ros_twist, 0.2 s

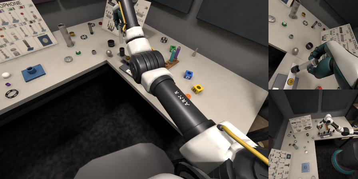R 733 -157 243, 0 0 -100, 95 31 0, 14, tips 15 31 124, 24 60 125, 6 60 125, -10 43 56, -22 42 51. Base. Head -18 48. Camera 122 -27 542, 55 -21 -81, -31 -95 3

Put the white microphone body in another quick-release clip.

twist: {linear: {x: 0.003, y: 0.001, z: -0.039}, angular: {x: 0.00, y: 0.00, z: 0.00}}
gripper: {position: 0.000}
thumb: {thumb_x: 0.000, thumb_y: 0.000, thumb_z: 0.000}
index: {index_x: 0.000, index_y: 0.000, index_z: 0.000}
middle: {middle_x: 0.000, middle_y: 0.000, middle_z: 0.000}
ring: {ring_x: 0.000, ring_y: 0.000, ring_z: 0.000}
little: {little_x: 0.000, little_y: 0.000, little_z: 0.000}
cmd_vel: {linear: {x: 0.000, y: 0.000}, angular: {z: 0.00}}
head: {pan: 0.00, tilt: 0.00}
